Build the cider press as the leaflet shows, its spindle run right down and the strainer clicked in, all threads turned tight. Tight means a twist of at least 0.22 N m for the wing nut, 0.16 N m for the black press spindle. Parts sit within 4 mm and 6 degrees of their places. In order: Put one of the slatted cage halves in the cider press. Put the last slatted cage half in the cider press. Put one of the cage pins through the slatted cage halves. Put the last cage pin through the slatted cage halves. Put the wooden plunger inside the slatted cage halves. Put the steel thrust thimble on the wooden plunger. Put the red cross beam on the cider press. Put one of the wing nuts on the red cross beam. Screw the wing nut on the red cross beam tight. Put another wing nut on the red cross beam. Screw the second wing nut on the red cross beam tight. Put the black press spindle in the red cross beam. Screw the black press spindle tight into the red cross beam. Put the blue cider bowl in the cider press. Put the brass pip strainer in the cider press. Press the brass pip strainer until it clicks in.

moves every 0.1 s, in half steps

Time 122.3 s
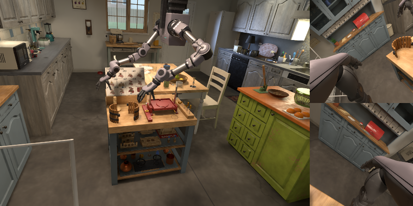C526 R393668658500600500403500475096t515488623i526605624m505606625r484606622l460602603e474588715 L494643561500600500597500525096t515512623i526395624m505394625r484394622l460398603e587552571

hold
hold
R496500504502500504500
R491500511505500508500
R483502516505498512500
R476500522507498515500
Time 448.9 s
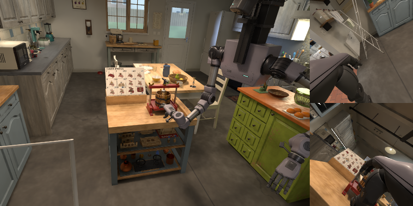C526 R529682586469569566465427559072t514503625i524590625m505590625r489540566l473538559e615642585 L661676413500600500582500557096t515512623i526395624m505394625r484394622l460398603e745585455

R503504508
R506512518500502500500
R509526537498504500500
R515538557498506500500
R521548574496508498500
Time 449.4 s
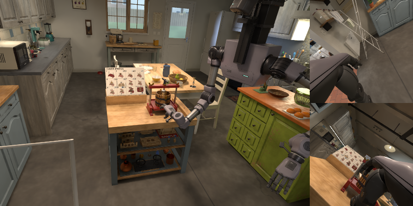C526 R531688595471569566467428561072t514503625i524590625m505590625r489540566l473538559e616643589 L661676413500600500582500557096t515512623i526395624m505394625r484394622l460398603e745585455

R523552578496508498500
R526554582494508499500
R526554584494510499500
R526554586494510499500
R526550584494510499500
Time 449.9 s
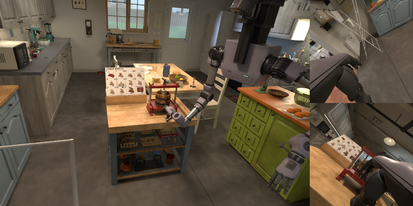C526 R538702617477573564471432567072t514503625i524590625m505590625r489540566l473538559e618644602 L661676413500600500582500557096t515512623i526395624m505394625r484394622l460398603e745585455

R528550584492510499500
R528548584492510499500
R527544578492510501500
R524538566492510501500
R519528549494508499500
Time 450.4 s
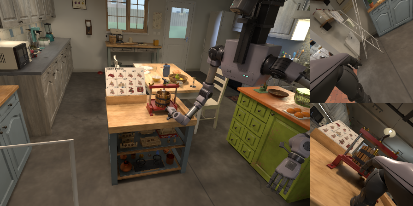C526 R545714637482578561478437574072t514503625i524590625m505590625r489540566l473538559e618643612 L661676413500600500582500557096t515512623i526395624m505394625r484394622l460398603e745585455

R511518533496506498500
R506510520
R503504510498502500500
R502502504
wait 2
R500500500
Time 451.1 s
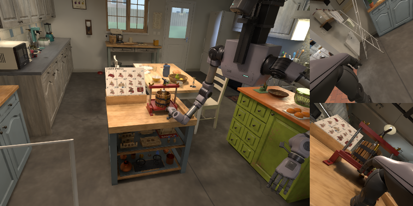C526 R547716641484579559479439576072t514503625i524590625m505590625r489540566l473538559e618642614 L661676413500600500582500557096t515512623i526395624m505394625r484394622l460398603e745585455

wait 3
R502494498498500502500t501498500i500502500m500502500
R505488493492502505500
R513476487485504511500i500502500
R518462480477506516500t500499500
R524446474470506519500
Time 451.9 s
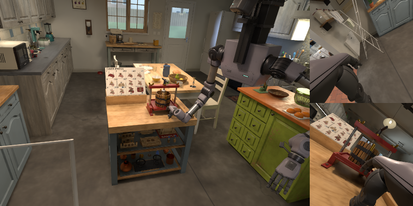C526 R549711638479583551486445583076t515501625i525592625m505592625r489540566l473538559e625641619 L661676413500600500582500557096t515512623i526395624m505394625r484394622l460398603e745585455

R527440471463506517500
R531432469459506518500
R533430467457506516500
R533428467457504514500
R533428467457502512500
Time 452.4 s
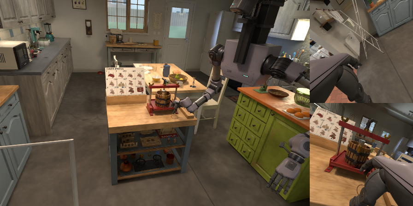C526 R557694629468593520496478597076t515501625i525592625m505592625r489540566l473538559e643635629 L661676413500600500582500557096t515512623i526395624m505394625r484394622l460398603e745585455

R529432471461500510500
R524446476469498507500
R513464485480498504500
R507482491490500501500
R502494496496500500500
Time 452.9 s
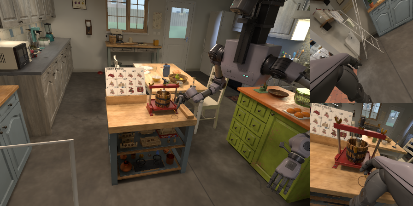C526 R562682622463593497497502600076t515501625i525592625m505592625r489540566l473538559e652628636 L661676413500600500582500557096t515512623i526395624m505394625r484394622l460398603e745585455

hold
hold
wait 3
R500500502
hold
hold
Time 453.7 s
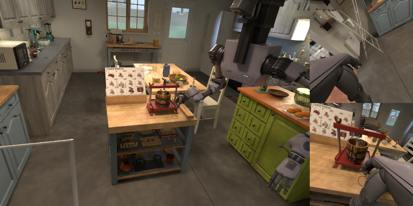C526 R562682622463593496497503600076t515501625i525592625m505592625r489540566l473538559e652628636 L661676413500600500582500557096t515512623i526395624m505394625r484394622l460398603e745585455

hold
hold
B495497500
B488493500
B478487499
B469482499
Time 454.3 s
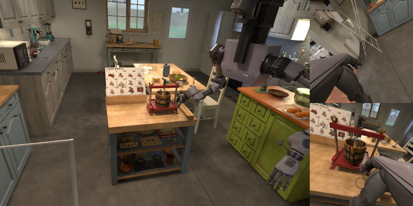C526 R565682629463593496497503600076t515501625i525592625m505592625r489540566l473538559e655628641 L663676420500600500582500557096t515512623i526395624m505394625r484394622l460398603e747585459

B462477499
B456474500
B449470499
B444468499
B442466499
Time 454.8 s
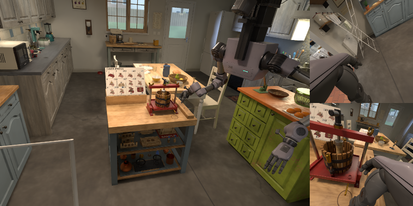C526 R578682657463593497497503600076t515501625i525592625m505592625r489540566l473538559e667628667 L676676447500600500582500557096t515512623i526395624m505394625r484394622l460398603e758585485

B441465499
B440464499
B441465499
B443466499
B448470499
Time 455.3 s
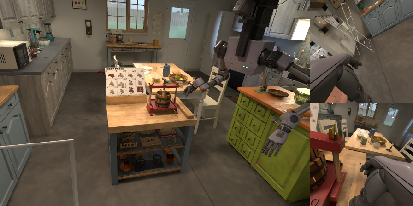C526 R593682690463593497497503600076t515501625i525592625m505592625r489540566l473538559e682628700 L690676480500600500582500557096t515512623i526395624m505394625r484394622l460398603e773585518

B453472499
B459476499
B466480500
B474485500
R500500496 B483490500
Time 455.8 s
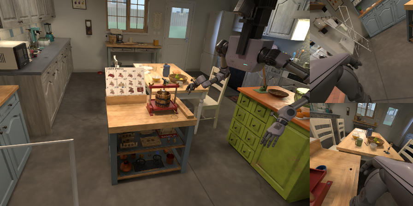C526 R603682710463593497497503600076t515501625i525592625m505592625r489540566l473538559e692628722 L699676500500600500582500557096t515512623i526395624m505394625r484394622l460398603e783585539

B491495500
hold
hold
hold
hold
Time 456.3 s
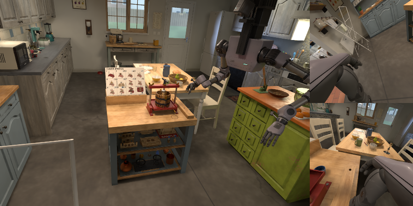C526 R603681711463593497497503600076t515501625i525592625m505592625r489540566l473538559e693628724 L699676501500600500582500557096t515512623i526395624m505394625r484394622l460398603e784585541

hold
R500506500 L500506500e500506500
R500518500e500518500 L500518500e500518500
R500534500e500534500 L500534500e500536502
R500546500e500542498 L500548500e501560512
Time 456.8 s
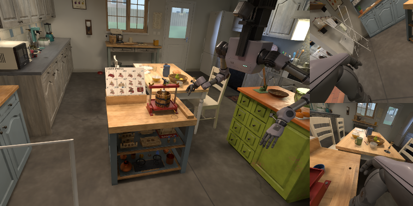C526 R603687711463593497497503600076t515501625i525592625m505592625r489540566l473538559e693631724 L700681501500600500583500557096t515512623i526395624m505394625r484394622l460398603e784589542

R500554500e500546498 L498554500e502576522
R500550500e500544498 L498550500e501568516
R500544500e500542500 L500544500e500548504
R500540500e500542502 L500542498e500542500
R500542500e500542502 L500542500e500544500
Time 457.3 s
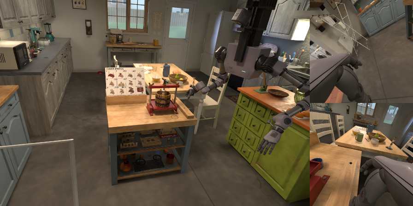C526 R603699711463593497497503600076t515501625i525592625m505592625r489540566l473538559e693643724 L700694501500600500582500557096t515512623i526395624m505394625r484394622l460398603e784605545

R500542500e500542500 L498542500e500540498
R500536500e500542502 L500536500e499526490
R500528500e500540504 L500528500e496504474
L500512500
hold
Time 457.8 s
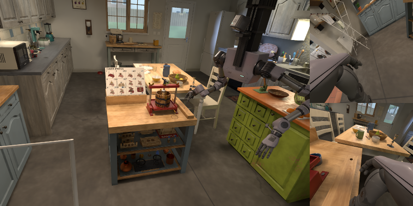C526 R603706711463593496497503600076t515501625i525592625m505592625r489540566l473538559e693653724 L699701501500600500582500557096t515512623i526395624m505394625r484394622l460398603e784610541

hold
R500502500
hold
hold
R494500501502492498500
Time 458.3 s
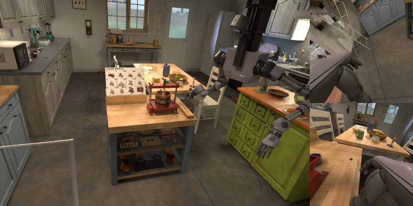C526 R603706711463593496497503600076t515501625i525592625m505592625r489540566l473538559e693652724 L700701501500600500582500557096t515512623i526395624m505394625r484394622l460398603e784610541

R484498503504482496500
R469496507509464491500
R453492510513446487500
R441490511518434482500
R433488510524428480500
